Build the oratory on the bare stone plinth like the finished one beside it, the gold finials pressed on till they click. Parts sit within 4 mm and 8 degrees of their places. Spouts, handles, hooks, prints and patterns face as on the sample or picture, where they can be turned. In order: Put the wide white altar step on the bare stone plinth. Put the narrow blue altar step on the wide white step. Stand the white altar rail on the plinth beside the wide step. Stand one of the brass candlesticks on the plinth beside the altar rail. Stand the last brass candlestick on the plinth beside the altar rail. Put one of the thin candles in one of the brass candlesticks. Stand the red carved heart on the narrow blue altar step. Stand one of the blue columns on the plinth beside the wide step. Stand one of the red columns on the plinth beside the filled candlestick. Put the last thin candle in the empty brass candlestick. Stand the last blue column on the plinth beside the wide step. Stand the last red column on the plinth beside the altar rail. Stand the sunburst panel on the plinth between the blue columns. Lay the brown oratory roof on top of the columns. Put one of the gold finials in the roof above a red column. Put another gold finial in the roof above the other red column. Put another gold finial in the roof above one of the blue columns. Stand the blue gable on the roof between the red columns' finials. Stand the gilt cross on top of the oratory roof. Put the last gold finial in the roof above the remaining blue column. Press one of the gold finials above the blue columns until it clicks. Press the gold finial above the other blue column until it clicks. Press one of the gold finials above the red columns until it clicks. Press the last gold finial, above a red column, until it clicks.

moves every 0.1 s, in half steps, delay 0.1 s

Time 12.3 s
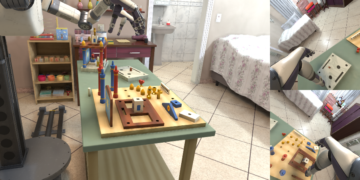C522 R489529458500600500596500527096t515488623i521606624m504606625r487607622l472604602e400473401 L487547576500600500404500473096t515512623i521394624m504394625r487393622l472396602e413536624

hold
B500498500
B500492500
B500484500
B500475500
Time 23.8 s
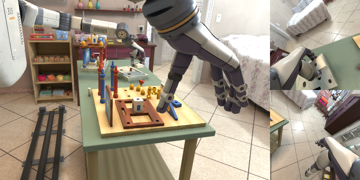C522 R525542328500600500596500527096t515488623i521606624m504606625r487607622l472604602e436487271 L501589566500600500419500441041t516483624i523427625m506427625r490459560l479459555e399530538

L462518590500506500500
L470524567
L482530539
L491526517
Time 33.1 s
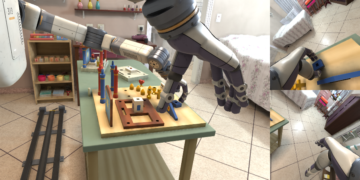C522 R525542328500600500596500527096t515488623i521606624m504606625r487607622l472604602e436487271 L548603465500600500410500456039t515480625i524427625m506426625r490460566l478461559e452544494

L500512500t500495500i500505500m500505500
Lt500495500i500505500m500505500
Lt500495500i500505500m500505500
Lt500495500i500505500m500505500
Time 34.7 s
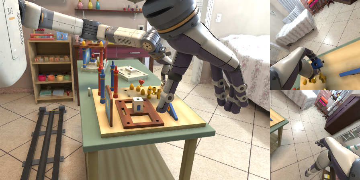C522 R525542329500600500596500527096t515488623i521606624m504606625r487607622l472604602e436487271 L539588484500600500411500454027t515474624i524432625m506432625r491459561l479460555e444537510

L451502605500496500500e434494561
L451504605
L451504605499496501500
L451502605499496501500
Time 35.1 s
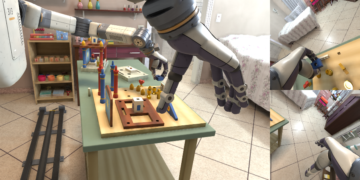C522 R525542328500600500596500527096t515488623i521606624m504606625r487607622l472604602e436487271 L528588508500600500413500451027t515474624i524432625m506432625r491459561l479460555e427536525

L453502607500496500500
L451502605500496500500e437486536
L450502607e441484531
L451502608500496500500t501496499i499503499e443484527
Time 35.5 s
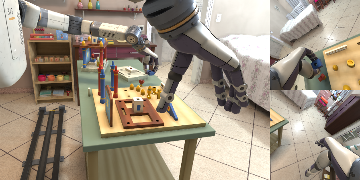C522 R525542328500600500596500527096t515488623i521606624m504606625r487607622l472604602e436487271 L518589529500600499414500449027t515474624i524432625m506432625r491459561l479460555e414533532

L451502608500496500500
L451502605500496500500
L450502607501496499500
L451504605501496499500
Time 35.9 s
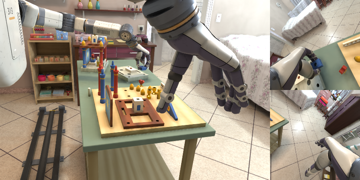C522 R525542328500600500596500527096t515488623i521606624m504606625r487607622l472604602e436487271 L509589548500600499415500447028t516475624i523432625m506432625r491459561l479460555e406532536

L451504605501496501500
L453504604500496500500
L456510595500496500500
L460516586e490496504
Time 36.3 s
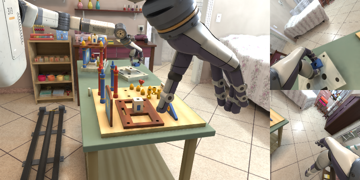C522 R525542328500600500596500527096t515488623i521606624m504606625r487607622l472604602e436487271 L499590569501600500417500445028t516475624i523432625m506432625r491459561l479460555e399531538

L472524563
L484528538501498499500
L493528515
hold
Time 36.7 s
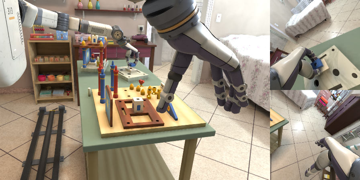C522 R525542329500600500596500527096t515488623i521606624m504606625r487607622l472604602e436487271 L494595580501600500417501444028t516475624i523432625m506432625r491459561l479460555e398531538

hold
hold
L499502499
L497504497501502501500
L497506497
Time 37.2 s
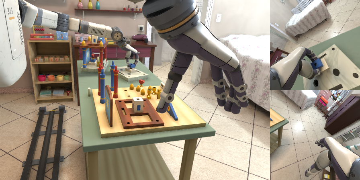C522 R525542328500600500596500527096t515488623i521606624m504606625r487607622l472604602e436487271 L494596580501600500417501444028t516475624i523432625m506432625r491459561l479460555e398532538

L500506497
L499506499
L500506500
L500508500
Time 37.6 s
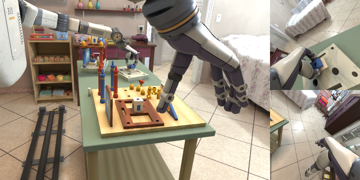C522 R525542328500600500596500527096t515488623i521606624m504606625r487607622l472604602e436487271 L494597580500600501417501444028t516475624i523432625m506432625r491459561l479460555e398532538

L501510499
L500508500
hold
hold
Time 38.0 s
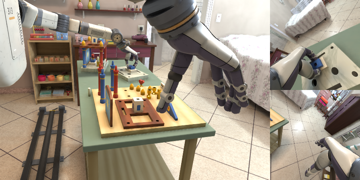C522 R525542328500600500596500527096t515488623i521606624m504606625r487607622l472604602e436486271 L494599580500600501417501444028t516475624i523432625m506432625r491459561l479460555e398533537

hold
Lt500498500i500501500m500501500
Lt501500500i500501500m500501500
Lt500502500i500498500m500498500
Lt500504500i500496500m500495500
Lt500507500i500492500m500491500r500500501l500500501
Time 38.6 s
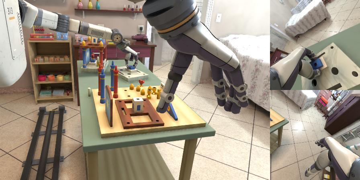C522 R525542328500600500596500527096t515488623i521606624m504606625r487607622l472604602e436487271 L494599580500600501417501444032t516477624i523431625m506430625r491459561l479460555e398533537

Lm500493500r500500502l500500502
Lt500504500r500501503
Lr500501503l500500502
Ll500500502
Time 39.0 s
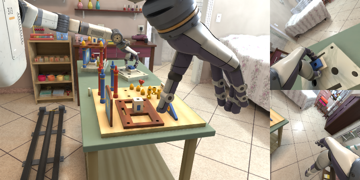C522 R525542328500600500596500527096t515488623i521606624m504606625r487607622l472604602e436487271 L494599580500600501417501444044t516483624i523424625m506423625r491460564l479460557e398533537

L500498500r499500502
L500490500
L500476500l500501501
L500466500
L501462499
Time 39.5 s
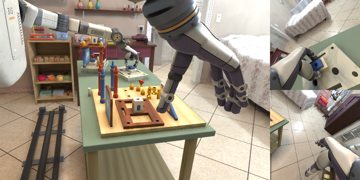C522 R525542328500600500596500527096t515488623i521606624m504606625r487607622l472604602e436487271 L494597580500600501417501444044t515483624i523424625m506423625r490460566l478460559e397532538

L500470500
hold
L500496500
hold
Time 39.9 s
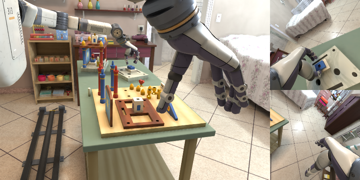C522 R525542328500600500596500527096t515488623i521606624m504606625r487607622l472604602e436487271 L494591580500600501417501444044t515483624i523424625m506423625r490460566l478461560e397530538

hold
L507500487t500495500i500504500m500505500
L516500473500502500500
L531500454500506500500i500504500m500505500
L541500438500508500500t499496500i500504500m500505500
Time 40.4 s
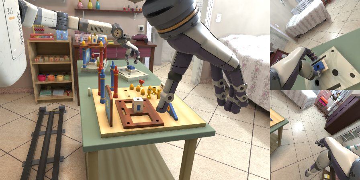C522 R525542328500600500596500527096t515488623i521606624m504606625r487607622l472604602e436487271 L496591577500600501417501445037t516479624i523427625m506428625r490460566l478461560e398531538

L552500422500510500500t499496500i500504500
L558500413500512500500t500498500i500501500m500501500e536502491
L561500408500512500500t500496499i500501500m500502499r500500498l501500498
L560500406500512500500t500498500m500501500r501500500l501500500
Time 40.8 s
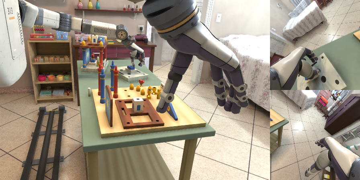C522 R525542328500600500596500527096t515488623i521606624m504606625r487607622l472604602e436486271 L505591563500600501413501450030t515476624i523431625m506431625r490460566l478461560e402532537

L560500406499512501500t500497500i500501500m500502500r500500498l500500498
L560500409499512501500t500498500i500501500r500499498l500499498
L561500408500512500500t500501500m500499500r500500501l500500501
L560500406500512500500e556504474
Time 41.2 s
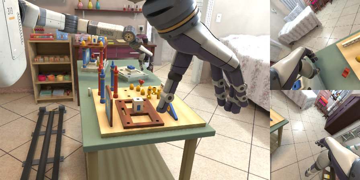C522 R525542328500600500596500527096t515488623i521606624m504606625r487607622l472604602e436486271 L518591543500600500409500459025t515473624i523432625m506433625r490460564l479460557e415534532

L561498405500512500500r500500502l500500502e560502470
L561500408500512500500l500500501e561504466
L560504409500512500500e560508461
L557508415500512500500
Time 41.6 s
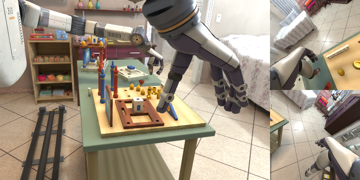C522 R525542328500600500596500527096t515488623i521606624m504606625r487607622l472604602e436486271 L530591524500600500406500466028t515474624i523432625m506431625r490460566l478461560e427535525

L549512425500510500500
L539518437500508500500
L525524459
L513528479
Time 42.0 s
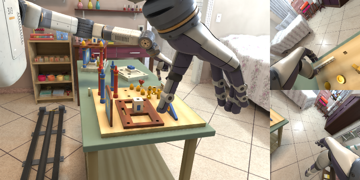C522 R525542328500600500596500527096t515488623i521606624m504606625r487607622l472604602e436486271 L540594509500600500404500473028t515474624i523432625m506431625r490460566l478461560e436537518

L503520494500502500500
L500508500
hold
L500500500
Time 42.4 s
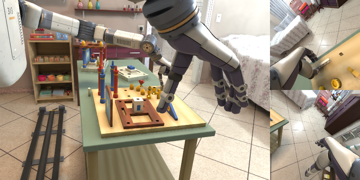C522 R525542328500600500596500527096t515488623i521606624m504606625r487607622l472604602e436486271 L541597508500600500404500474028t515474624i523432625m506431625r490460566l478461560e436539517

hold
L500504500t500496500i500504500m500504500
L500510500499498499500
L500514500t500496500m500504500
L500518500t500496500i500504500m500504500
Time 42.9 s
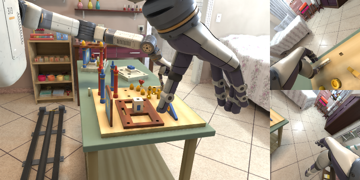C522 R525542328500600500596500527096t515488623i521606624m504606625r487607622l472604602e436486271 L541598508500600500404500473021t515471624i523435625m506435625r490460566l478461560e436540517

L500516500m500504500
L500514500t500497500i500504500m500504500
Lt500496500i500504500m500504500
Li500504500m500504500
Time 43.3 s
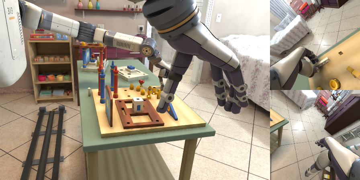C522 R525542328500600500596500527096t515488623i521606624m504606625r487607622l472604602e436486271 L541601508500600500404500473013t515468624i523439625m506439625r490460566l478461560e436541516

Lt500496500i500504500m500505500
Lt500496500i500504500m500505500
Lt500496500i500504500m500505500
Lt500499500i500501500m500501500
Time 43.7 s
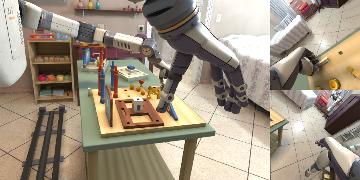C522 R525542328500600500596500527096t515488623i521606624m504606625r487607622l472604602e436486271 L541601508500600500404500473006t515465625i524443625m506444626r490460566l478461560e436541516

Lt500496499m500501499r500500499l500500499
L499498499r500500497l501500498
L499492499t500494498i500503499m500503498l501500497
L500484500m500504499r500500497
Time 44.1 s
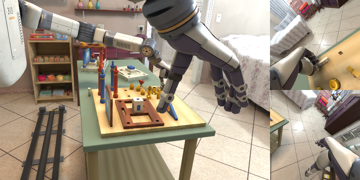C522 R525542328500600500596500527096t515488623i521606624m504606625r487607622l472604602e436486271 L541601508500600500404500473006t515464625i524443626m507444626r490460564l479461558e436541516

L499474501
L494466506500498500500
L478456521500496500500r500499499l500499499e477474528
L461452540500494500500
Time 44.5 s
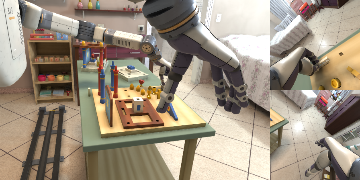C522 R525542328500600500596500527096t515488623i521606624m504606625r487607622l472604602e436486271 L540596509500600500404500472005t515464624i524444625m507445626r490460562l479461557e434538519

L437460561500490500500
L422472575500488500500
L414486583499488501500
L415492585499488501500
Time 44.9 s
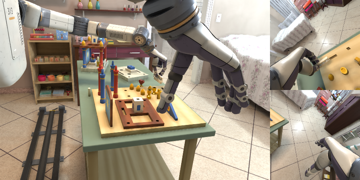C522 R525542328500600500596500527096t515488623i521606624m504606625r487607622l472604602e436487271 L529589519501600500406501466005t515464624i524444625m507445626r490459562l479460556e424535527

L415496582499488501500e419482540
L414498583500488500500e414480535
L415496582500488500500e417478530
L414498583500486500500
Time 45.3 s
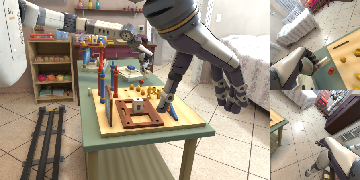C522 R525542328500600500596500527096t515488623i521606624m504606625r487607622l472604602e436487271 L512588536500600500409500459005t515464624i524444625m507445626r490459562l479460556e407531536

L414498583499486501500
L414500583499488501500
L414502583500488500500t501495499
L417508581500488500500
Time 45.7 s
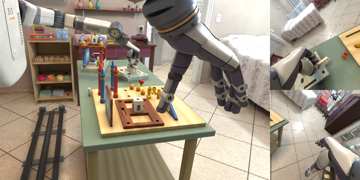C522 R525542328500600500596500527096t515488623i521606624m504606625r487607622l472604602e436487271 L492587554500600499414500450005t515464624i524444625m507445626r490459562l479460556e387527540

L428518569500488500500
L442528558501490501500
L463536536
L483538517
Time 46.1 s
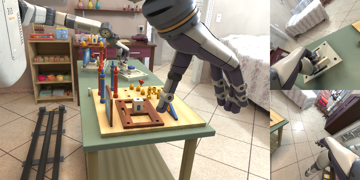C522 R525542328500600500596500527096t515488623i521606624m504606625r487607622l472604602e436487271 L479591568500600500418500443005t516464625i524444625m507445626r490459562l479460556e378525540

L497526503
hold
hold
hold
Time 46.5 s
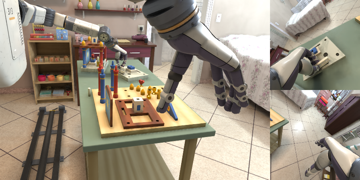C522 R525542328500600500596500527096t515488623i521606624m504606625r487607622l472604602e436487271 L478596569500600500418500443005t516464625i524444625m507445626r490459562l479460556e379526540

hold
L500500503497506500500
L501502504496510499500
L501502504497510500500
L500504503
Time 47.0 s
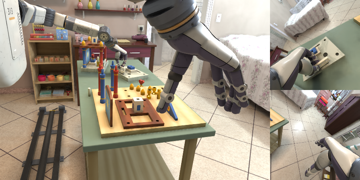C522 R525542328500600500596500527096t515488623i521606624m504606625r487607622l472604602e436487271 L478596569500600498416499446005t516464625i524444625m507445626r490459562l479460556e379526540

L500506500
L499508499
L499508499
L500508500
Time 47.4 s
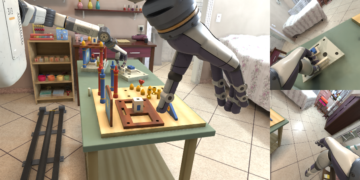C522 R525542328500600500596500527096t515488623i521606624m504606625r487607622l472604602e436487271 L478597569500600498415499448005t516464625i524444625m507445626r490459562l479460556e379526540

hold
hold
hold
L500508500
